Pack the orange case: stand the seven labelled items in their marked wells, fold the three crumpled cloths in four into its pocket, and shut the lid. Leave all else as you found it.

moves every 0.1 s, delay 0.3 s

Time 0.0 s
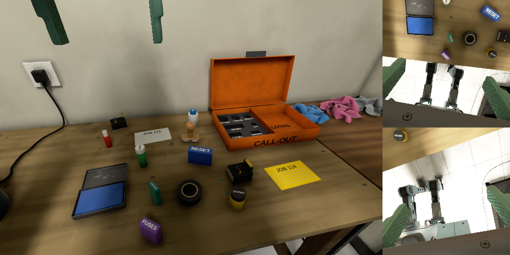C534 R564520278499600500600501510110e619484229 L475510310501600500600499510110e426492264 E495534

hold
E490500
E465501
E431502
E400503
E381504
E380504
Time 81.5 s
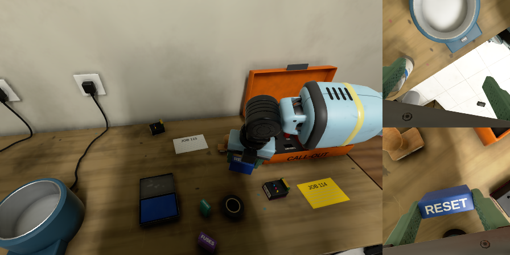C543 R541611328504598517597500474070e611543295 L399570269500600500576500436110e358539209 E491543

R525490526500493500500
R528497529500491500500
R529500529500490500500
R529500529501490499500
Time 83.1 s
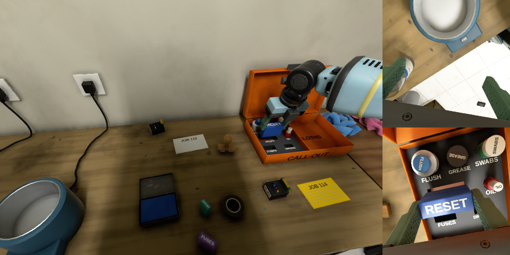C543 R575608363497599517599500514070e619543289 L399570269500600500576500436110e358539209 E491543

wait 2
R499501500
R499502500
R500503500
hold
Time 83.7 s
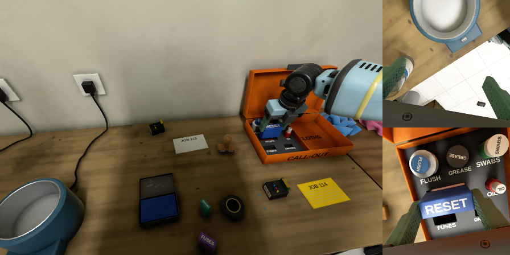C543 R575610363497599517599500514070e618544289 L399570269500600500576500436110e358539209 E491543

R500502500
R500502500
R500503500
R500504500
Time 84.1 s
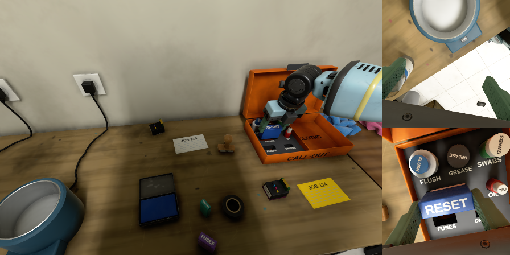C543 R574611363497599517599500514070e618545290 L399570269500600500576500436110e358539209 E491543

R500505500
R500505500
R500504500
R500504500
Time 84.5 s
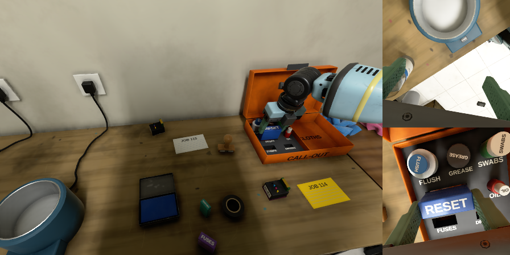C543 R574612363497599517599500514070e618545290 L399570269500600500576500436110e358539209 E491543

R500505500
R500505500
R500505500
R500504500
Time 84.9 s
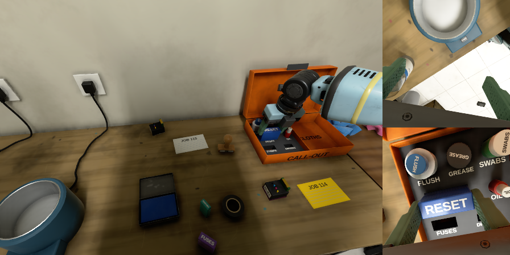C543 R574614363497599517599500514070e618546290 L399570269500600500576500436110e358539209 E491543

R500504500
R500504500
R500505500
R500505500
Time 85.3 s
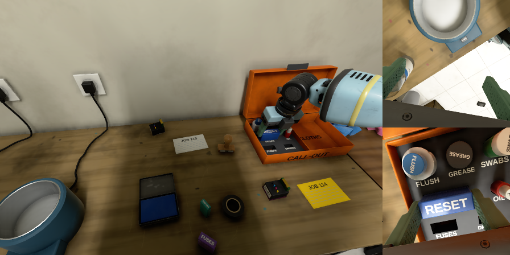C543 R574617363497599517599500514070e618547290 L399570269500600500576500436110e358539209 E491543

R500505499
R500504499
R500500500
hold
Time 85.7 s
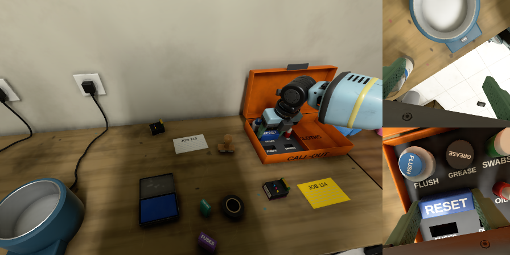C543 R574619363497599517599500514070e617548290 L399570269500600500576500436110e358539209 E491543

hold
hold
hold
hold
R500500500500500500507
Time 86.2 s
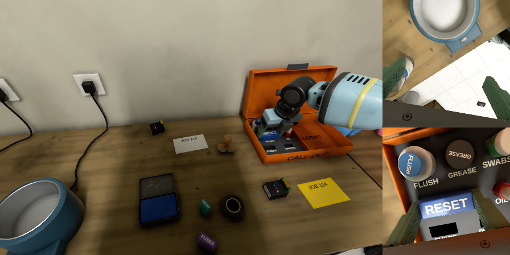C543 R574619363497599517599500514070e617548290 L399570269500600500576500436110e358539209 E491543

hold
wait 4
R500489500
R500478499
R499467499500501500500
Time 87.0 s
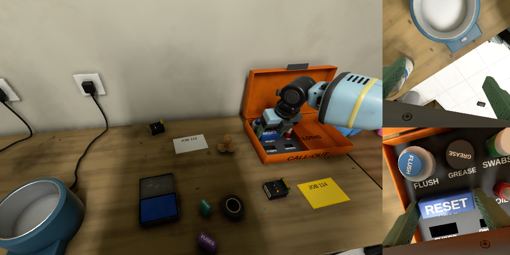C543 R574619363497599517599500514077e617548290 L399570269500600500576500436110e358539209 E491543

R496463497500503500500
R488468488499506500500
R479478478498509501500e502488498
R472489472498512501500e500489499
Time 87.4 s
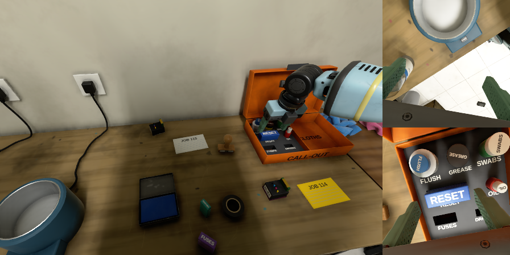C543 R574608363497598517599500513077e618545289 L399570269500600500576500436110e358539209 E491543

R469497468497514501497
R468500467497514501500
R469503467497515501497
R468501468497515502500
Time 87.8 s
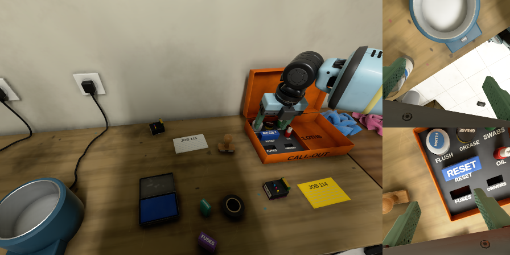C543 R565600353499599515600501498077e619541289 L399569269500600500576500436110e358539209 E491543

R468501467497515502497
R469501467497515501500e489496508
R469501467497515501497e487495509
R468500467497515501500e485497510
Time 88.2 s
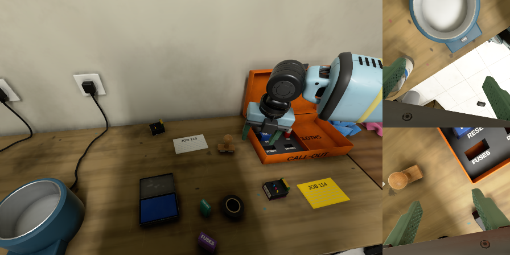C543 R551601339501599511597502475068e617540290 L399570269500600500576500436110e358539209 E491543

R468500467497515501497e483499511
R468501467497515501500e482497511
R468501468497515502497
R468500468497515502500
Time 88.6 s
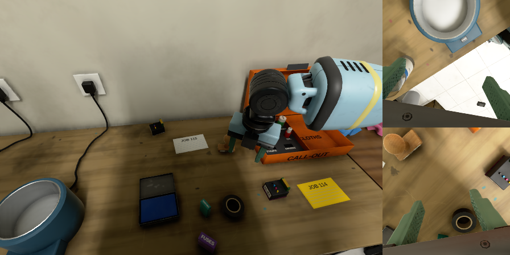C543 R537601324502600508589502454062e611539294 L399570269500600500576500436110e358539209 E491543

R469502467497515501497
R469502467497514501500
R470505469497512501497e470501511
R477514476498509501500e476505509
